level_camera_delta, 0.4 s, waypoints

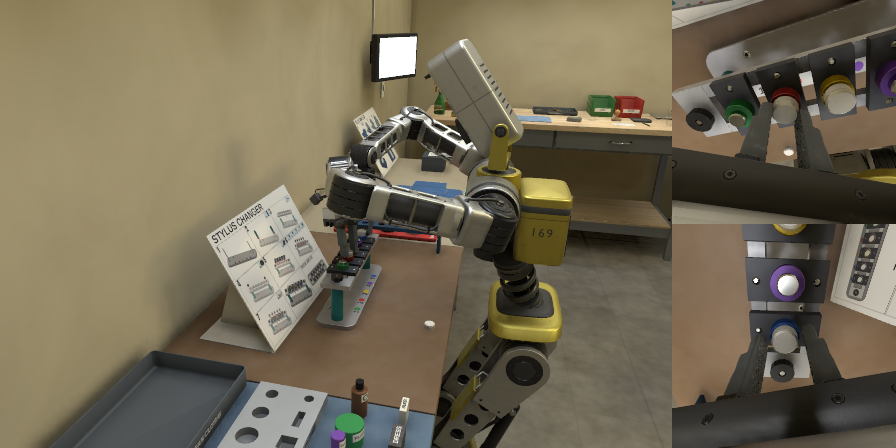R 73 553 1439, 0 100 0, -100 0 1, 37. L 34 552 1292, 11 99 -13, 71 1 70, 24. Base. Camera 707, 0 35 94, 100 0 0

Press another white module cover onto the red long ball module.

R491482504499501500500 L500493499500500499476 B500500500
